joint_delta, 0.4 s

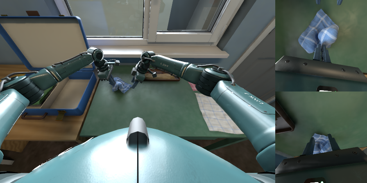R joints 73 9 -83 55 -88 67 -51, 565 30 802, -1 40 -91, -100 -4 -1, 44. L joints 69 31 -73 71 80 -79 -63, 573 165 810, 6 -22 -97, -99 13 -9, 4. Torso joints 341. Base. Head 0 50. Camera 106 0 1265, 65 0 -76, 0 -100 0

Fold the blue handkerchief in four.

R494486506483506490513500 L495503508496509500522501
